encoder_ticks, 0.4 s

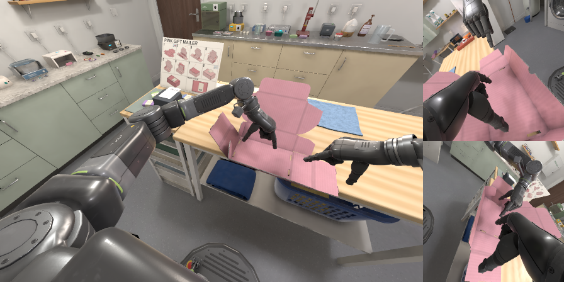R joints 92 62 -86 110 108 -55 -33, 445 -175 967, 8 5 -100, 25 97 7, 72, tips 15 -12 123, 15 105 124, 6 43 74, -10 40 66, -21 39 60. L joints 78 24 -69 75 100 -74 -41, 521 29 920, -9 -2 -100, -5 100 -1, 72, tips 15 13 123, 15 -106 123, 6 -43 74, -10 -40 66, -22 -39 59. Torso joints 264. Base. Head 24 44. Camera 99 33 1353, 61 29 -74, 41 -91 -3
3098,2750,1073,3303,3275,1417,1673,72,15,-12,123,15,105,124,6,43,74,-10,40,66,-21,39,60,2935,2324,1266,2899,3188,1206,1584,72,15,13,123,15,-106,123,6,-43,74,-10,-40,66,-22,-39,59,264,0,0,2048,2322,2549

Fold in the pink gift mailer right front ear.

3055,2914,1083,3458,3270,1441,1653,72,15,-12,123,15,106,124,6,43,74,-10,40,66,-21,39,60,2868,2303,1252,2851,3151,1250,1528,73,15,12,123,15,-106,123,6,-44,74,-10,-40,66,-21,-39,59,264,0,0,2048,2322,2549
